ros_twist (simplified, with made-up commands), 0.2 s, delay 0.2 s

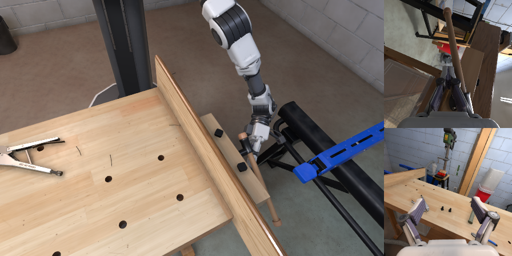R 603 -350 1150, 60 79 -7, 78 -57 25, 96. L 518 651 717, 95 -12 -28, 30 22 93, 0. Camera 906 483 1388, -59 -6 -80, -16 99 5

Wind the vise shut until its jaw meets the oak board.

right_twist: {linear: {x: -0.002, y: 0.001, z: 0.002}, angular: {x: 0.00, y: 0.00, z: 0.00}}
right_gripper: {position: 0.096}
left_twist: {linear: {x: -0.170, y: -0.123, z: 0.137}, angular: {x: 0.45, y: -0.74, z: -0.22}}
left_gripper: {position: 0.001}
